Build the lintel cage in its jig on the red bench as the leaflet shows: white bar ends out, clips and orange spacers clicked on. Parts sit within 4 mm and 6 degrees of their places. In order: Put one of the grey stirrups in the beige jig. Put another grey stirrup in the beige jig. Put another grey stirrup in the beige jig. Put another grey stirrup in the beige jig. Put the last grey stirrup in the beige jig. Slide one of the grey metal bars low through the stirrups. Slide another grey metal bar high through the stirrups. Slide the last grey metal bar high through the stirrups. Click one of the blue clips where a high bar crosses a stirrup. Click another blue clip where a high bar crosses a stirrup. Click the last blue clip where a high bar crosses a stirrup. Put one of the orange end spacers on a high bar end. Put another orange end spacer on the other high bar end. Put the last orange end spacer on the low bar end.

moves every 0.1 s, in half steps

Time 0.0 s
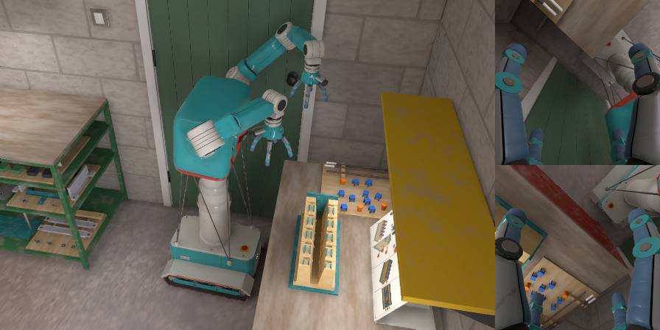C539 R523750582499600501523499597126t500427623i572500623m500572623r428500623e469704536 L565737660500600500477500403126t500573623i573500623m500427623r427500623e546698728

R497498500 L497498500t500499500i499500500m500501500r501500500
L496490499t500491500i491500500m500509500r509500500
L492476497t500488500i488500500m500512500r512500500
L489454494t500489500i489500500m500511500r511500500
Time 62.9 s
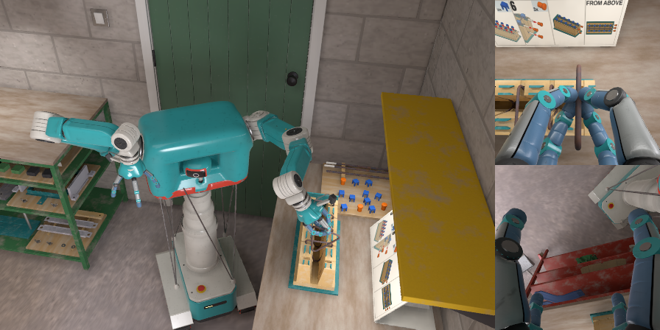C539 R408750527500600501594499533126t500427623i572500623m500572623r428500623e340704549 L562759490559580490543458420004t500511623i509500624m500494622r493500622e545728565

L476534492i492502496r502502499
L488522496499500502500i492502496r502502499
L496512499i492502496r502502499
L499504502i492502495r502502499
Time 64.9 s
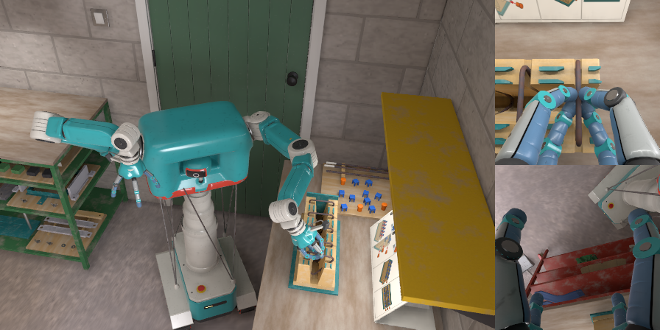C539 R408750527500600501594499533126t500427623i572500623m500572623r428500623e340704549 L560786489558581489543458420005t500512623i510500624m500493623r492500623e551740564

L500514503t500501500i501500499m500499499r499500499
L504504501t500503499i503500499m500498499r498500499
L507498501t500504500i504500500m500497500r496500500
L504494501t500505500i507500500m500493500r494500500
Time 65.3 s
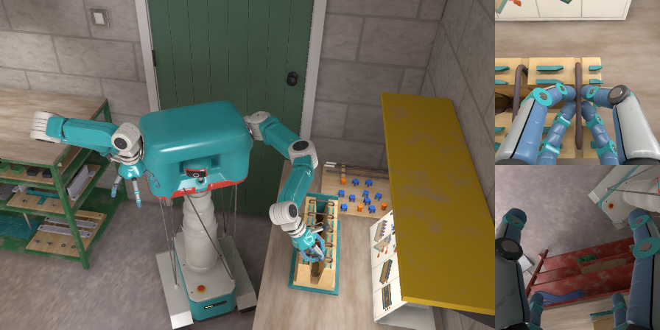C539 R408750527500600501594499533126t500427623i572500623m500572623r428500623e340704549 L561787489558581489543458420011t500515623i513500623m500490622r488500623e551741564

L503492502i505500500m500493500r494500500
Lt500501500m500494501r495500501
Li501500500m500496501r497500501
Lr499500501
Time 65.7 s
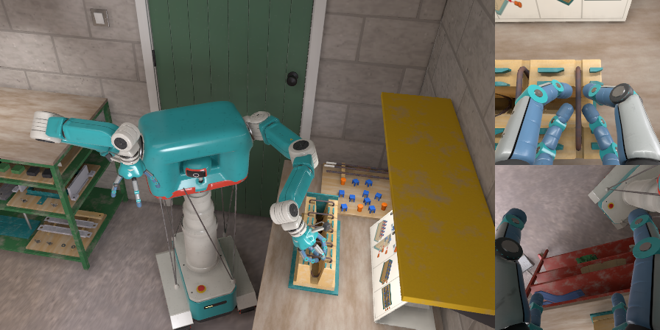C539 R408750527500600501594499533126t500427623i572500623m500572623r428500623e340704549 L561786489558581489543458420020t500517623i517500623m500484623r483500623e551741565

hold
L497490500
L493478502
L494466511502504501500t500504500i504500500m500496500r496500500
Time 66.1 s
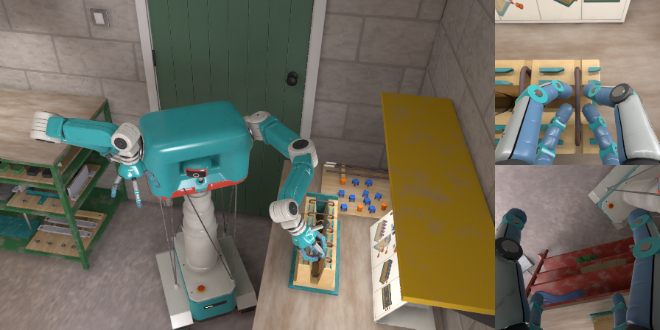C539 R408750527500600501594499533126t500427623i572500623m500572623r428500623e340704549 L560784489558581489542458420021t500517623i517500623m500483623r483500624e551740565

L500458523505506504500
L517460543509510505500
L535474565514518508500
L552482580519524512500
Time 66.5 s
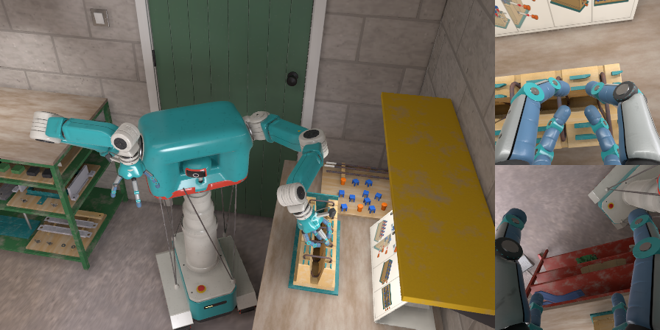C539 R408750527500600501594499533126t500427623i572500623m500572623r428500623e340704549 L565777500553584489535467412028t500521623i521500623m500480623r479500624e561734572

L558484588521526512500
L557484593523528513500
L558486595522528514500
L555488596522528514500
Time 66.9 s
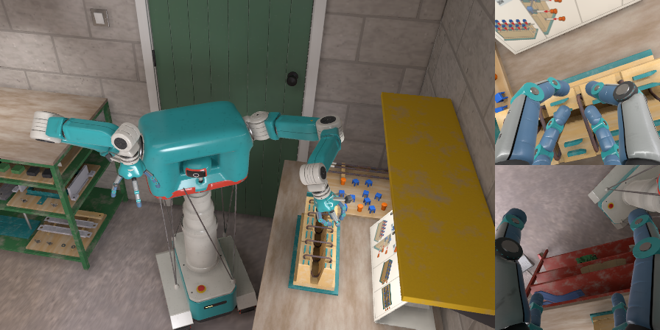C539 R408750527500600501594499533126t500427623i572500623m500572623r428500623e340704549 L578775521542590493517485403028t500521623i521500623m500479623r479500624e577732591

L552492599522528514500
L547496600520528513500
L546498601520528513500e535496593
L543502601519528515500e526494594
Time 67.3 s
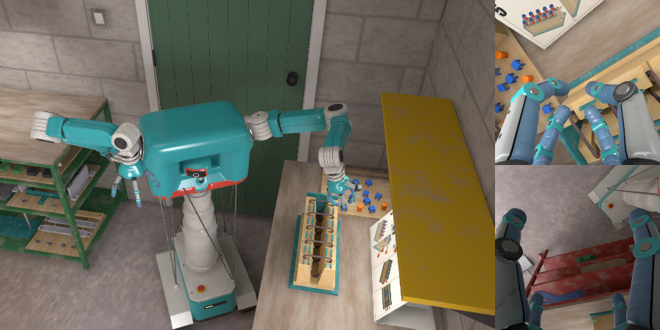C539 R408750527500600501594499533126t500427623i572500623m500572623r428500623e340704549 L589775543532595499495501400028t500521623i521500623m500479623r479500624e587731611

L539506603518528516500
L539510603519526515500
L540512602521526516500
L540512602521528516500
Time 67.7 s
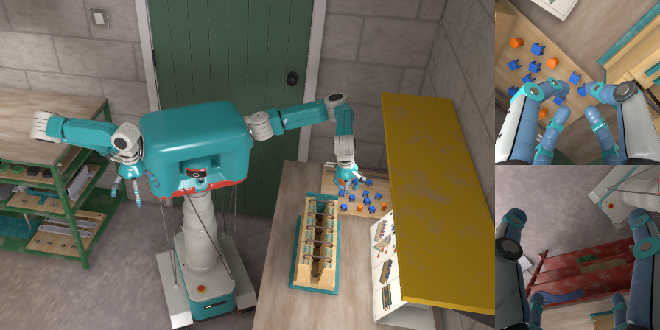C539 R408750527500600501594499533126t500427623i572500623m500572623r428500623e340704549 L597778566521597508474513404028t500521623i521500623m500479623r479500624e591731632

L540514602519530515500
L543518601519528515500
L542520599519528515500
L544524597522528514500
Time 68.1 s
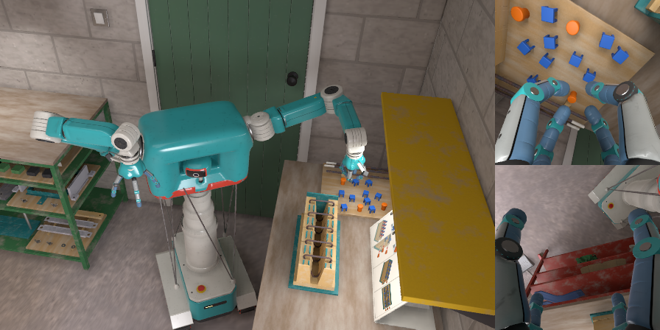C539 R408750527500600501594499533126t500427623i572500623m500572623r428500623e340704549 L606782589513597518451522416028t500521623i521500623m500479623r479500624e589732649

L546526597522528514500
L548528595520528513500
L549528594520528513500
L549530594521528512500
